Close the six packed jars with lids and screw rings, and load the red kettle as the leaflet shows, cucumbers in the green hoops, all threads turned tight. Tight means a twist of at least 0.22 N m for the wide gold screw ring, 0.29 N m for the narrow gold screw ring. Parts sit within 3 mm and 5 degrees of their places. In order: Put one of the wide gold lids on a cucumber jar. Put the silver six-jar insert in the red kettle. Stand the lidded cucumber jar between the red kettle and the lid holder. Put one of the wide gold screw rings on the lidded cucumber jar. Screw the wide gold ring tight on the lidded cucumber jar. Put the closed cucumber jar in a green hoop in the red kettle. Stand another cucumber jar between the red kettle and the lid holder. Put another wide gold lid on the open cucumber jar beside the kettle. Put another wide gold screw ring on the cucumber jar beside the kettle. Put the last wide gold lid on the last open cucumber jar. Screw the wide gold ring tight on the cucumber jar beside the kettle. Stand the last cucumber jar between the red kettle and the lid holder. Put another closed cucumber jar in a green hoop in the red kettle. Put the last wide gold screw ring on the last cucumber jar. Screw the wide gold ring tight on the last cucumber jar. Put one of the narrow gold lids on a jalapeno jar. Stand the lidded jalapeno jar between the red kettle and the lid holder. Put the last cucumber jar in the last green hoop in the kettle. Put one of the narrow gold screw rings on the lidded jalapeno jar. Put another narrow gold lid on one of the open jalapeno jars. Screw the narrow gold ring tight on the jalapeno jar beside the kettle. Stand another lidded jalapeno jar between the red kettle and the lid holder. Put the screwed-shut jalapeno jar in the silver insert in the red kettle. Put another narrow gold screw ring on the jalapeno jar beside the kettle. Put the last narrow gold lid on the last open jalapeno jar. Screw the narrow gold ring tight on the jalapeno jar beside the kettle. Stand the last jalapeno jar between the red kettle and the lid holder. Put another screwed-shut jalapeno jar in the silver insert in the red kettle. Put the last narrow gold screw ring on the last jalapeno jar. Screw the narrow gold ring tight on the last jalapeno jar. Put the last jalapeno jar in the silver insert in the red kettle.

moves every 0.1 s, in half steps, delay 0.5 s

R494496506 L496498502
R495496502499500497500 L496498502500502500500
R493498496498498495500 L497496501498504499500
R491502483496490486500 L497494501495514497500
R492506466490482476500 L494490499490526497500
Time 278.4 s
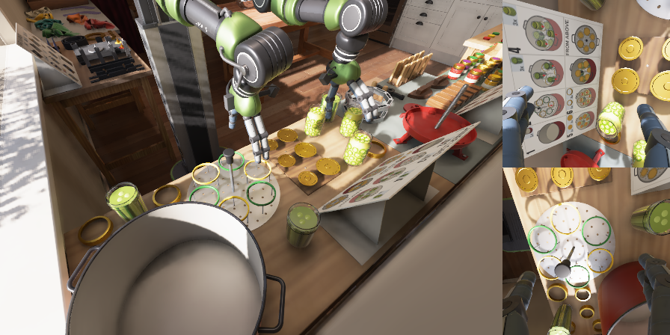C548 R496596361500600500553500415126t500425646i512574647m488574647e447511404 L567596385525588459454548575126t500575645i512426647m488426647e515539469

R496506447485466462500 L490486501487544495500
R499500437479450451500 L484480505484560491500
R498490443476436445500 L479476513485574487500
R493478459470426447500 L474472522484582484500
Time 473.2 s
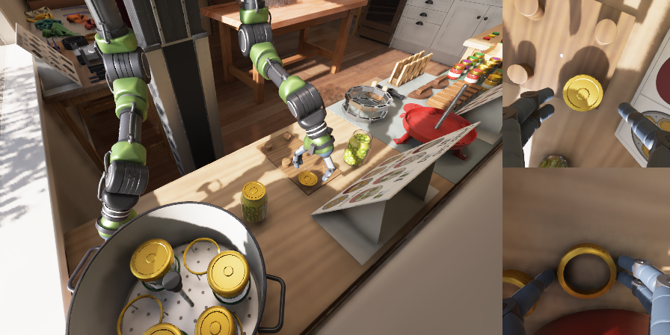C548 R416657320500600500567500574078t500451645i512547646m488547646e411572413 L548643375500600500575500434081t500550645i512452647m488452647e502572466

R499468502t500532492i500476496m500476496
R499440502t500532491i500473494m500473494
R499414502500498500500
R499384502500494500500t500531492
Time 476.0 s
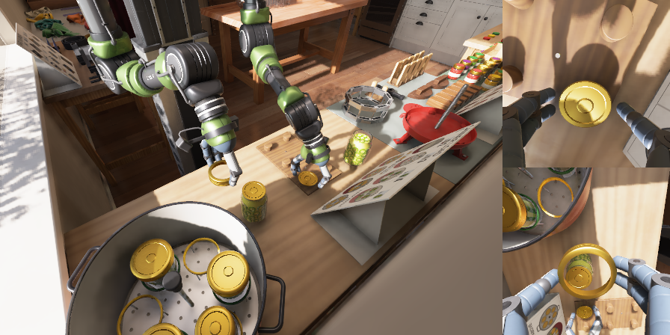C548 R485604340499600500438499578064t500460645i512541647m488541647e409572407 L547652376499600501575501434078t500548646i512453647m488453647e503572464

R500520503
R499506502501500498500
hold
hold
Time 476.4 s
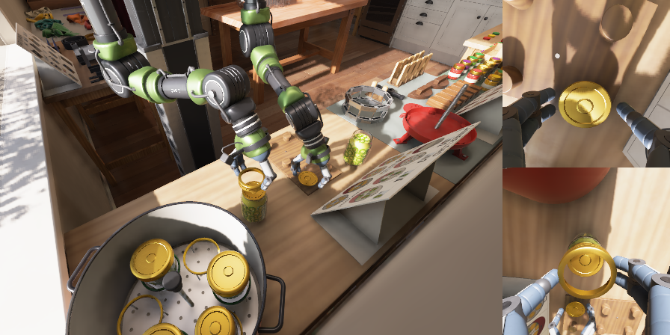C548 R500617345499600500426499567064t500460645i512541647m488541647e415572403 L547652376499600501575501434078t500548646i512453647m488453647e503572464

R498512499 Lt500496500i500504500m500504500
R498522499 L499500502t500494500i500505500m500505500
R498530499 Lt500497500i500502500m500502500
R497530500 Lt500497500i500502500m500502500
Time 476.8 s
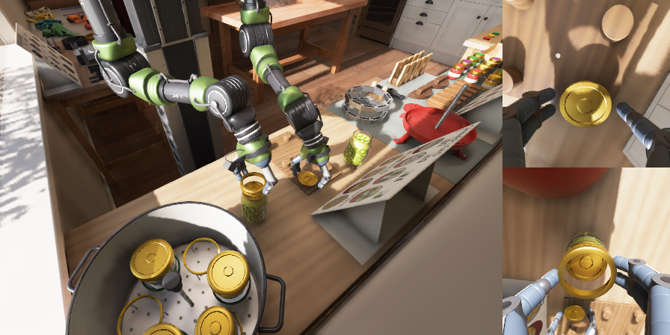C548 R500621345500600500425500566064t500460645i512541647m488541647e414572403 L547652376499600501575501434078t500548646i512453647m488453647e503572464

R499524502 Lt500495500i500505500m500505500
R499518502
Lt500495500i500505500m500505500
R499504502 Lt500498500i500501500m500501500
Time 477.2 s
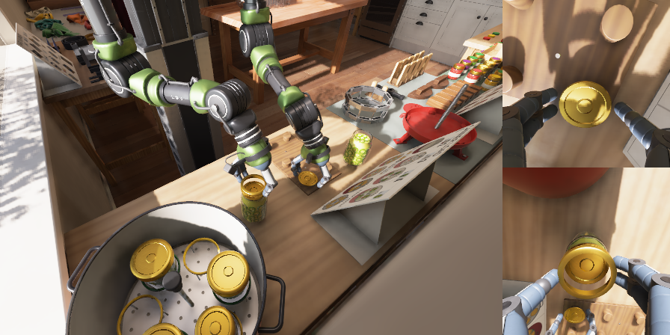C548 R500623345500600500425500566064t500460645i512541647m488541647e414572403 L547652376499600501575501434071t500544646i512456647m488456647e503572464

Lt500498500i500501500m500501500
Lt500497500i500502500m500502500
hold
R499502502498502499500 L500496500
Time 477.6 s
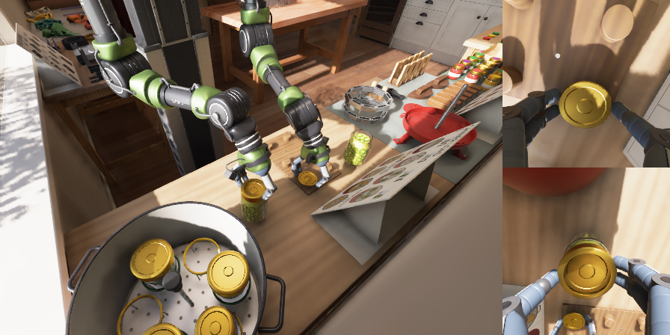C548 R500627345500600500425500566064t500460645i512541646m488541647e414572403 L547652376499600501575501434063t500540646i512460647m488460647e503572464

R498504503498508499500 L499484502
R496506505498520499500 L502466501
R495510504500554500500 L510442507500496500500
R495512504500590500500 L522424511500492500500
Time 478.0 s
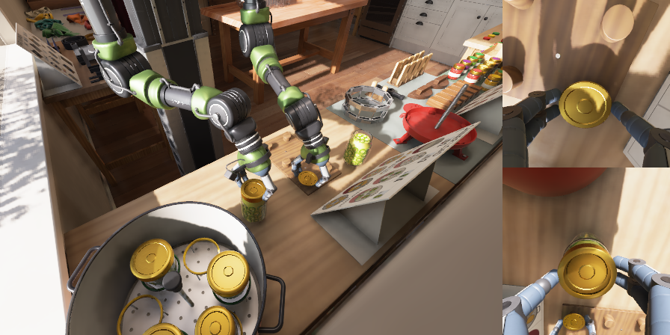C548 R500627345500600500425499566064t500460645i512541646m488541646e414572403 L547652376499600501575501434062t500539646i512460647m488460647e503572464

R495512504500616500500 L539418521500486500500
R495512504500626500500 L557420527500482500500
R496512502499630502500 L580424536501474498500
R496512502499630502500 L599428544501468498500
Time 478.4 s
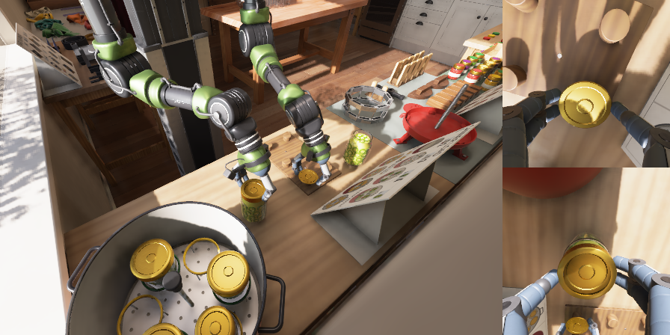C548 R500627345500600500430500572064t500459645i512540646m488540646e414572403 L547649376499600501575501434062t500539646i512460647m488460647e503572465

R496510502499630502500 L616430551501464498500
R496510502499624502500 L624430557501462498500
R496506502500608503500 L624432557501462498500
R497502500500584503500 L617436553501466498500
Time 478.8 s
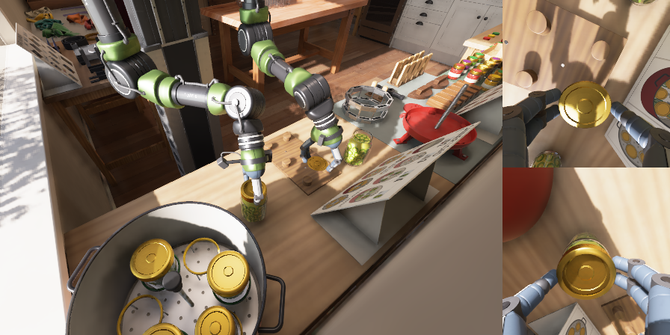C548 R500628345501600501488499599064t500458645i512540646m488540646e419572401 L555635379499600500580501440062t500539646i512460647m488460647e502572467

R496502499500552503500 L593448542501474498500
L567460531501482498500
L536476519
hold
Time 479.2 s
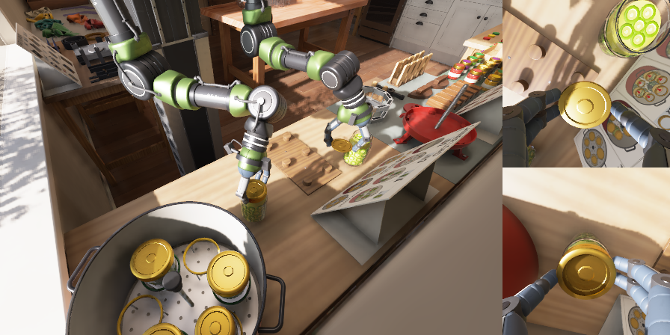C548 R500628345501600500559499581064t500459645i512540646m488540646e430570396 L574623388499600500591501459062t500539646i512460647m488460647e505572464

hold
hold
hold
hold
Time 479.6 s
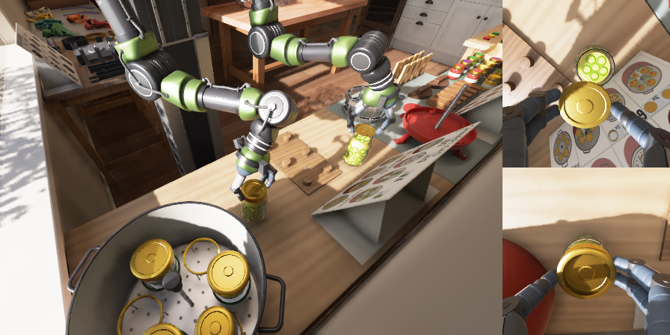C548 R500628345500600500580500560064t500459645i512540646m488540646e436569393 L590615395499600500596501473062t500539646i512460647m488460647e512571460

hold
L496498499
hold
hold
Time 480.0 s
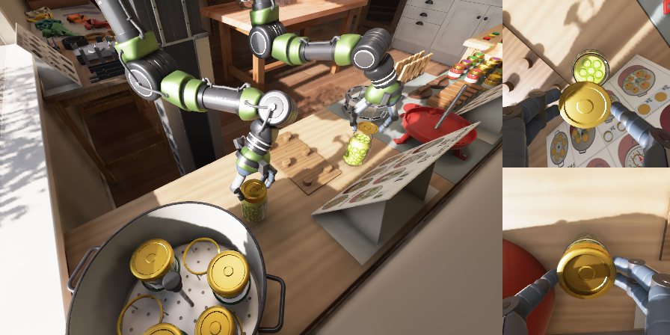C548 R500628345500600500580500560064t500459645i512540646m488540646e436569393 L591614396500600500597500474062t500539646i512460647m488460647e513570459

hold
R497500500t500525495i500481497m500481497 L501512508
R499498502t500508500i500493500m500493500 L508526520
R499498502500492500500t500499500i500501500m500501500 L516540536
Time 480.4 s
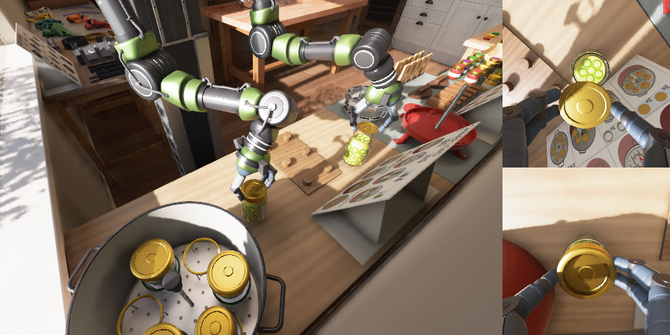C548 R500628345500600500580500560064t500459645i512540646m488540646e436569393 L591614396500600500597500474062t500539646i512460647m488460647e513570459

R499498502500476500500t500498500i500502500m500502500 L523546546498498499500
R500500500500444500500t500497500i500503500m500503500 L518548540
R500500500500412500500t500497500i500504500m500504500 L508544526
R497500500500392500500t500496500i500504500m500504500 L502534511
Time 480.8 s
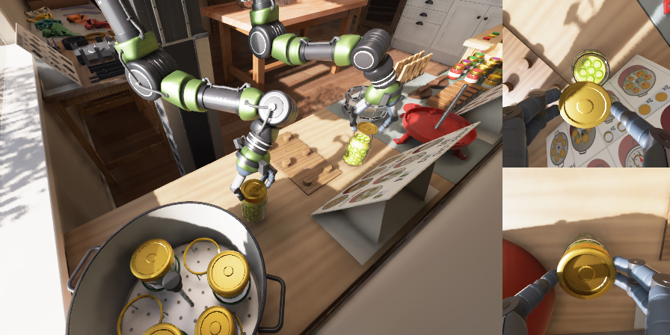C548 R500628345500600500580500560064t500459645i512540646m488540646e436569393 L591615396500600500597500474062t500539646i512460647m488460647e513571460

R497498500498384499500 L499524504
R497498500498382499500 L497514500
R497498500498380499500
R497498500498380499500
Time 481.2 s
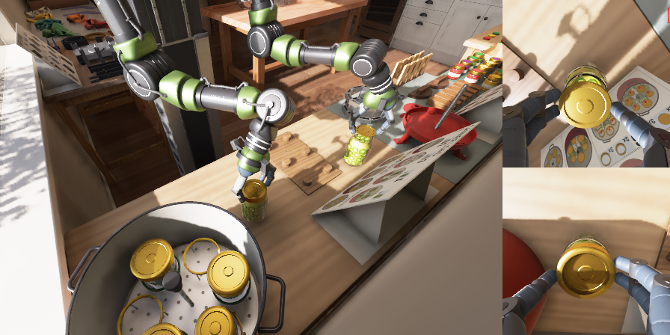C548 R500628345500600501567500574071t500455645i512543646m488543646e434569394 L595624403500600500597500475062t500539646i512460647m488460647e511571462

R499498502500382497500t500500501
R500498500500392497500
R500498500500408497500
R498500499498440496500
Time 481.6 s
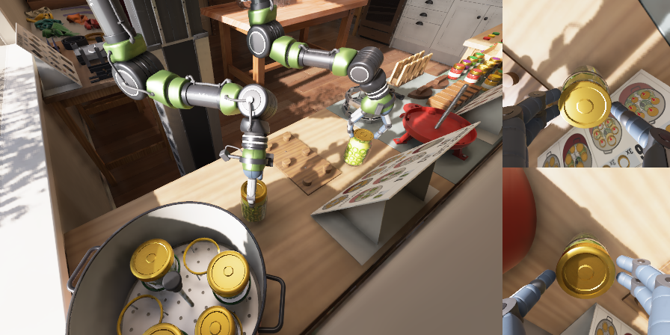C548 R500628345499600501504499600077t500452645i512546646m488546646e424571398 L595628404500600500597500475062t500539646i512460647m488460647e511571463

R498498499500470497500
hold
R497500500500498500500 L499498502
R499500502
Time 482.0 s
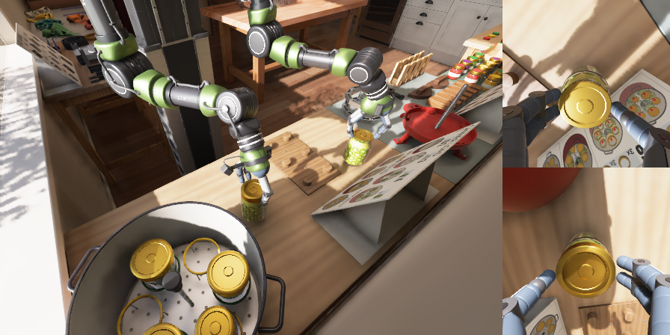C548 R500628345499600501440499580078t500452646i512546646m488546646e416572402 L595628404500600500597500475062t500539646i512460647m488460647e511571463

hold
hold
R496500502 L499498502
hold
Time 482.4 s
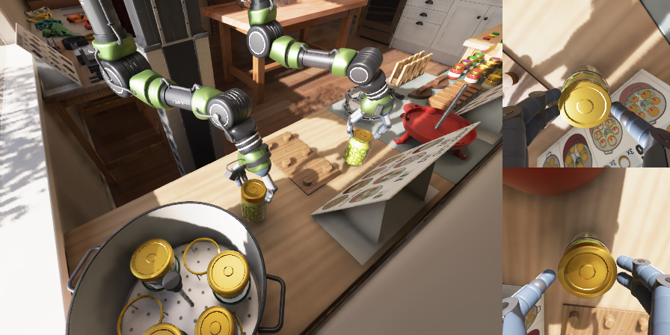C548 R501628345500600500425500567077t500452646i512546646m488546646e414572403 L595628403500600500597500475062t500539646i512460647m488460647e511571463

L500498503
hold
L499498502
hold
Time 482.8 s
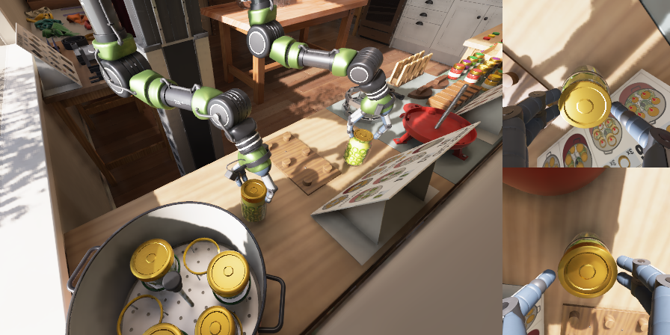C548 R501628345500600500425500567077t500452646i512546646m488546646e414572403 L595628404500600500597500475062t500539646i512460647m488460647e511571463

hold
R498498503t500507499i500491500m500491500 L497500500t500499500i500501500m500501500
Rt500511499i500487500m500488500 L497502500t500499500i500501500m500500501
R499496502t500511500m500488501 L497512500t500502500i500498500m500498500
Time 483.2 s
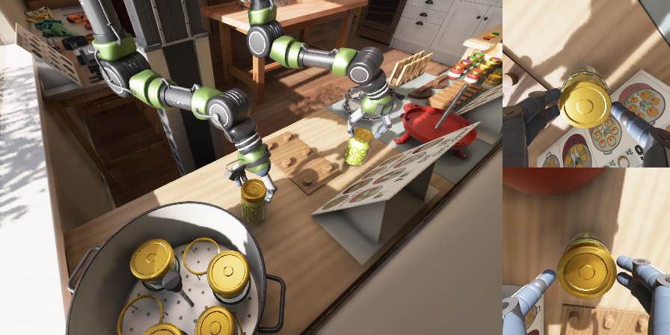C548 R500628345500600500425500567077t500452646i512546646m488546646e414572403 L595628404500600500597500475062t500539646i512460647m488460647e511571463

R497498500t500505500i500497500m500497500 L499524502t500503500i500497500m500497500
R497502500500508500500t500517498i500489499m500489499 L499544502t500505500i500495500m500496500
R497508500500520500500t500529494i500479497m500479496 L499558502t500511500i500489500m500490500
R496510502500556500500t500532492i500476495m500476495 L496558502t500514500i500487500m500487500
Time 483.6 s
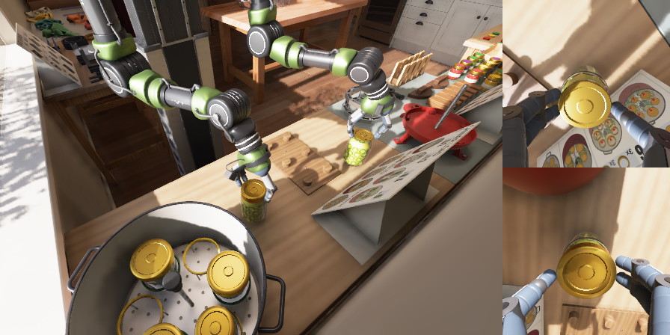C548 R500628345500600500425500567071t500455645i512543646m488543646e414572403 L595628404500600500597500475062t500539646i512460647m488460647e511571463

R495512504500590500500t500533492i500474495m500474495 L497546500m500489499
R495512504500616500500 L497526500m500494499
R496510502500626500500 Lm500498499
R496510502499628502500 L499502502
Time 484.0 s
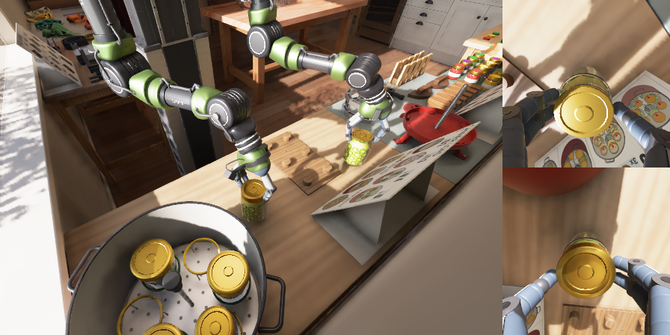C548 R500628345500600500427500568066t500457645i512540646m488540647e414572403 L595633404500600500597500475069t500543646i512457647m488457647e511571463

R496510502499628502500 L499500502
R496510502499628502500
R496510502500626503500
R496506502500608503500
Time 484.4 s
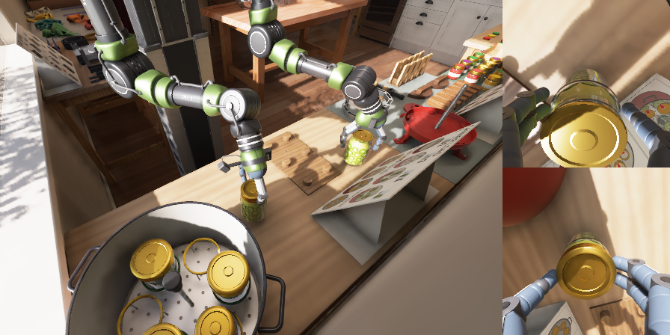C548 R500628345500600501470499595065t500458645i512540646m488540646e417572402 L595641404500600500597500475093t500555646i512445647m488445647e512571462

R497502500500584503500
R497502500500550503500
hold
hold
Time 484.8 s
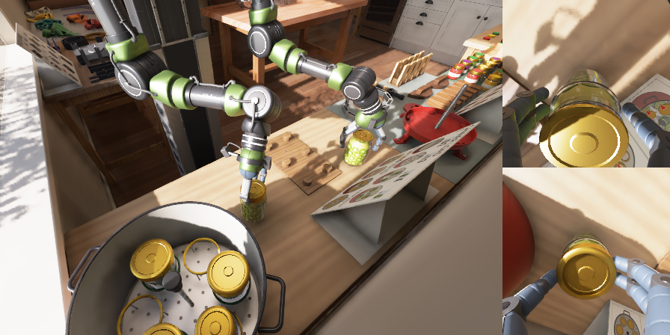C548 R500629345501600500535500594065t500458645i512540646m488540646e427571397 L595641404500600500597500475094t500556646i512445647m488445646e512571462

hold
R497502500500502500500
hold
hold
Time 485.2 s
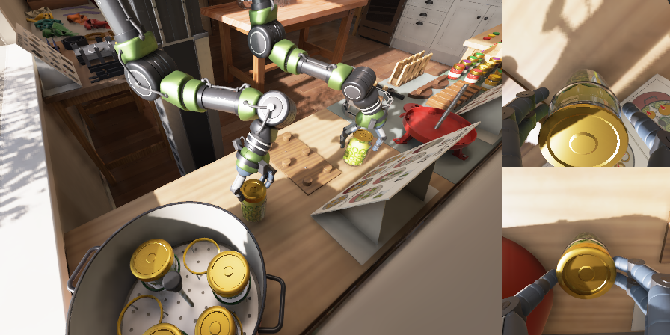C548 R500629345500600500579500561065t500458645i512540646m488540646e435569393 L595641404500600500597500475094t500556646i512445647m488445646e512571462

R499500502t500525495i500480497m500480497 Lt500497499i500503499m500505500
R499498502500498500500t500508499i500493499m500493499 Lt500489499i500511499m500512500
R499498502500490500500t500499500i500501500m500501500 Lt500489500i500511500m500512500
R499498502500476500500t500498500i500502500m500502500 Lt500487500i500512500m500512500
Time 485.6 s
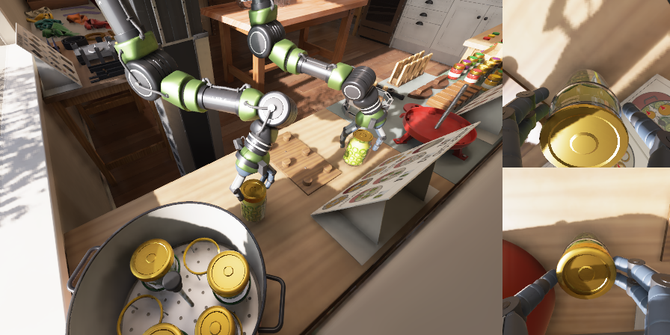C548 R500629345500600500580500559065t500458645i512540646m488540647e436569393 L595641404500600500597500475094t500556646i512445647m488445646e512571462

R499498502500444500500t500497500i500503500m500503500 Lt500493500i500507500m500501500
R499498502500412500500t500497500i500504500m500504500 Lt500492500i500506500m500507500
R497500500500392500500t500496500i500505500m500505500 Lt500480497i500515499m500516499
R497500500498384499500t500498500 Lt500469494i500524497m500526497
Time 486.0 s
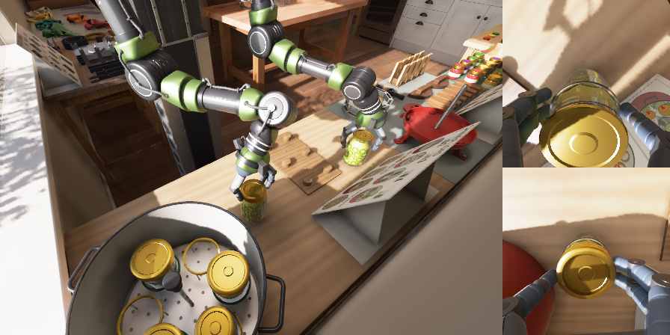C548 R500628345500600500580500560066t500457645i512540646m488540647e436569393 L595641404500600500597500475081t500550645i512451646m488452646e512571462

R497500500498382499500i500502500m500502500 Lt500469493m500526496
R497498500498380499500 Lt500468492i500526495m500528495
R499498502498380499500t500500501 Lt500468492
R499498502500382497500
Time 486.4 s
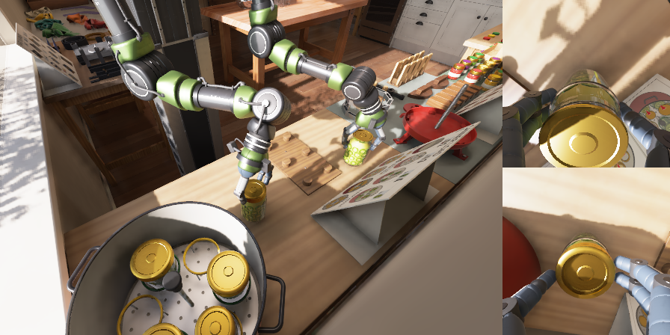C548 R500628345500600501554499584073t500453645i512544646m488544647e432570395 L595641404500600500597500475072t500544645i512456647m488455647e512571462

R499498502500392497500
R498498499498408496500
R498498499498440496500
R498498499500470497500
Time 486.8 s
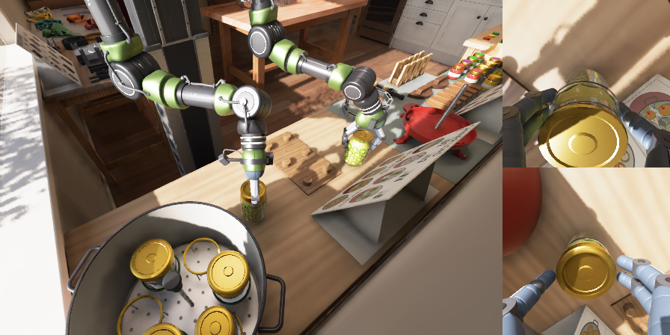C548 R500628345499600501486499599078t500452645i512547646m488547647e421572399 L595641404500600500597500475070t500543645i512457647m488456647e512571462

hold
R497500500500498500500
hold
Rt500504500i500495500m500496500 L499496502
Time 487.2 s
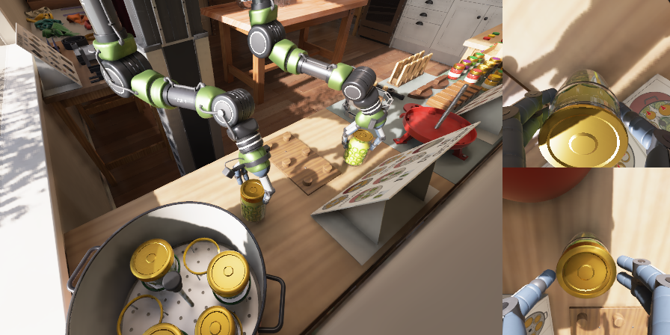C548 R500628346499600500431499572078t500452646i512547646m488547647e415572403 L595641404500600500597500475070t500543645i512457646m488456646e512571462

Rt500511500i500487500m500488500 L497484500
R496498502t500511500m500488500 L496466499
Rt500502500i500499500m500499500 L491446496500502500500
Rt500510498i500493499m500494499 L483432490500504500500
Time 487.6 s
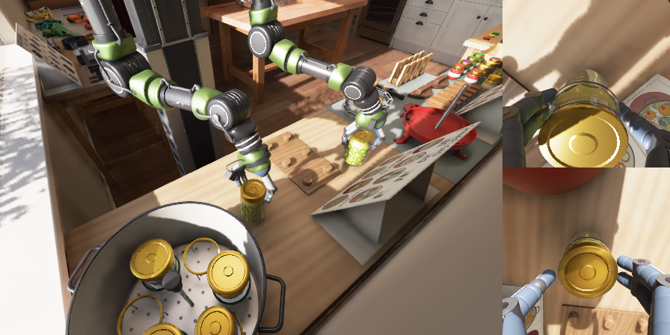C548 R500628345500600500425500566078t500452646i512547646m488547647e414572403 L595641404500600500597500475070t500543645i512457646m488456646e512571462

R497502500500508500500t500522496i500483498m500484498 L468428482500506500500
R496506502500522500500t500530492i500475496m500476496 L457436474500508500500
R495508504500556500500i500475496m500476496 L443450466500512500500
R493510503500590500500t500531492i500471495m500473495 L430462460500514500500
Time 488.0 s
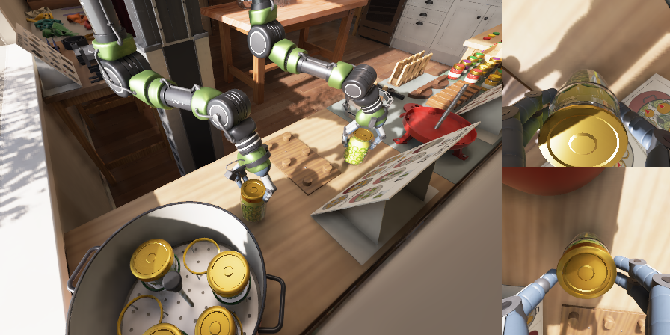C548 R500628345500600500425500567067t500457646i512542647m488541647e414572403 L595639404500600500597500475070t500543645i512457646m488456647e512571462

R493510503500614500500 L413472447500518500500
R494510501500624500500i500472495 L397476438500522500500
R496510502500628500500 L392480434499524502500
R496510502499630502500 L398482439499524502500
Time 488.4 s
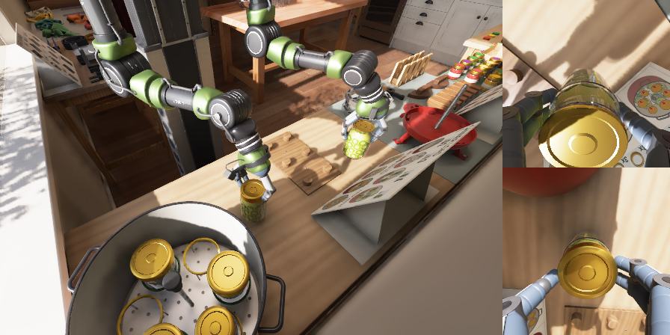C548 R500629345500600500431500572065t500460645i512542646m488541647e414572403 L590628400500600500596500471070t500543645i512457646m488456647e509571463

R496510502499630502500 L419486451499520502500
R498508503499626502500 L441488465500516500500
R499504502499606502500 L467492481500510500500
R499502502500584503500 L484494491
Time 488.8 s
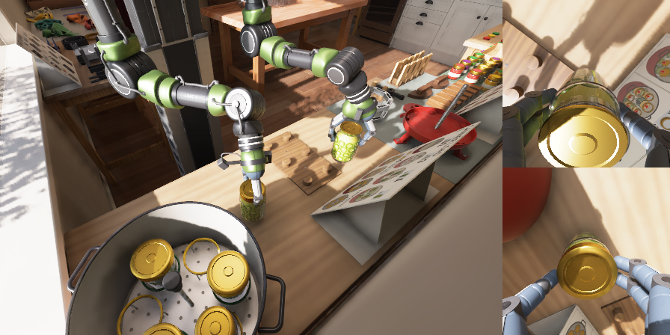C548 R500629345500600501488499599064t500460645i512542646m488540646e418572401 L575624391500600500592500460070t500543645i512457646m488456647e505572465

R499500502500550503500
hold
hold
R499502502500502500500
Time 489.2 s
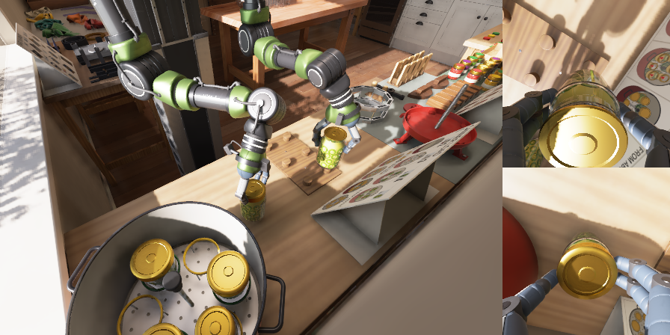C548 R500629345501600500560499580064t500460645i512542646m488540646e430570396 L561622383501600500587500450070t500543645i512457646m488456647e503572466

R499502502500502500500
hold
hold
hold
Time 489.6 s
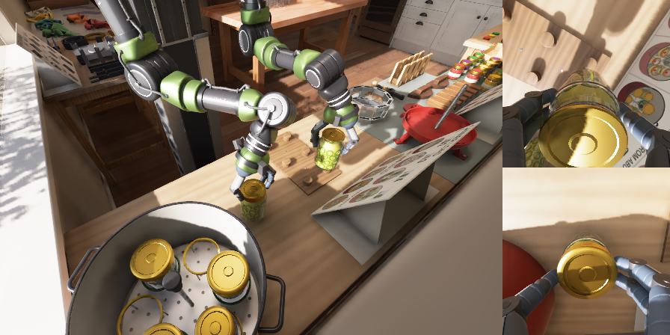C548 R500629345500600500580500560064t500460645i512542646m488540646e435569393 L560622382500600500586500449070t500543645i512457646m488456647e503572466

hold
R499500502t500516498i500486499m500487499
R499498502500498500500t500499500i500499500m500499500
R499498502500490500500t500499500i500501500m500501500
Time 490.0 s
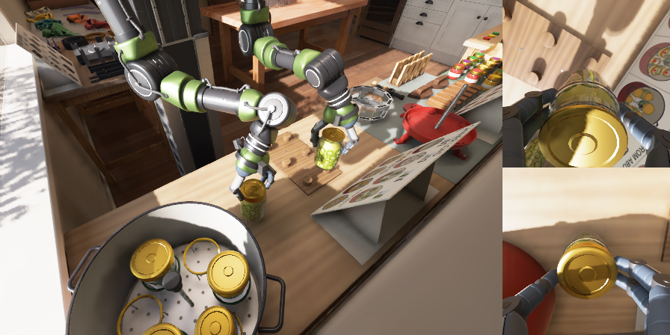C548 R500629345500600500581500559064t500460645i512542646m488540646e436569393 L560622382500600500586500449070t500543645i512457646m488456647e503572466

R499498502500476500500t500498500i500503500m500503500
R499498502500444500500t500498500i500504500m500504500
R499498502500412500500t500496500i500505500m500505500
R498498503500390500500t500496500i500503500
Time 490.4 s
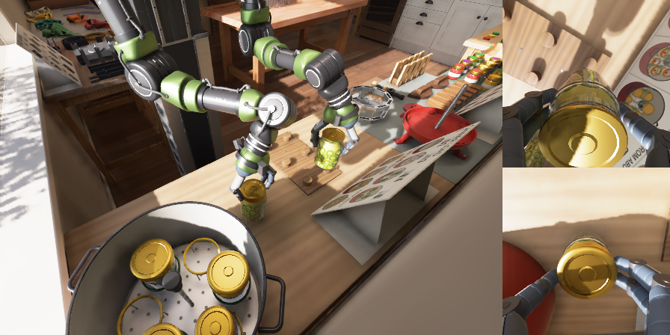C548 R500629345500600500581500559065t500459645i512542646m488541647e436569393 L560622382500600500586500449070t500543645i512457646m488456647e503572466

R496498502498384499500t500496501i500501500
R496498502498382499500t500499501
R497500500498382499500
R499500502500380497500
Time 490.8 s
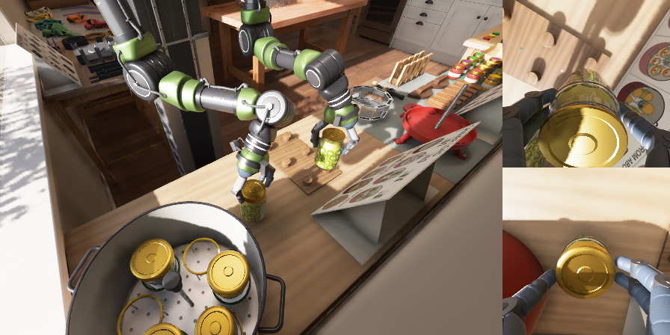C548 R500629345500600501567500574072t500455645i512545646m488544647e434569394 L561622382500600500586500449070t500543645i512457646m488456647e503572466

R499498502500382497500
R500498500500392497500
R500496500498408496500
R498498499500440497500
